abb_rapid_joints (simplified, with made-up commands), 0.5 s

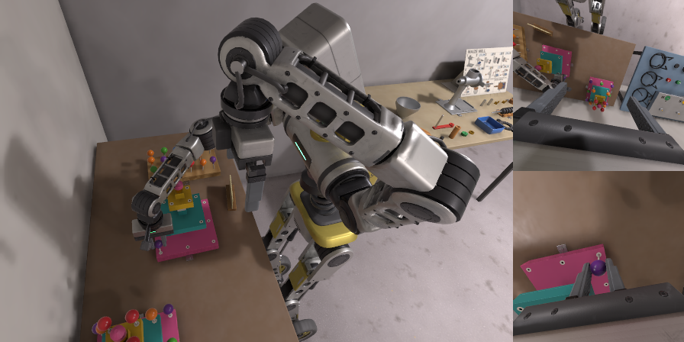R joints 73 4 -88 53 76 -81 139, 534 -23 92, 0 -1 -100, 100 0 0, 26. L joints 166 30 -130 78 148 -112 37, 345 209 606, 0 0 -100, 0 100 0, 110. Torso joints 464. Base. Camera 451 529 962, -27 -65 -71, -95 29 9
T_ROB_R: MoveAbsJ [73.3,4.1,-88.0,52.7,75.9,-81.0,139.3], v10, fine, tool0;
T_ROB_R: g_MoveTo 26.4;
T_ROB_L: MoveAbsJ [165.6,29.7,-130.1,78.4,147.6,-111.7,36.6], v10, fine, tool0;
T_ROB_L: g_MoveTo 110.0;
Set_torso [463.9];
Set_base [0.0,0.0,0.0];

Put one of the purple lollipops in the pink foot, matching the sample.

T_ROB_R: MoveAbsJ [72.9,0.4,-89.2,47.1,75.1,-82.0,138.0], v50, fine, tool0;
T_ROB_R: g_MoveTo 23.4;
T_ROB_L: MoveAbsJ [165.5,29.6,-130.1,78.4,147.6,-111.7,36.5], v10, fine, tool0;
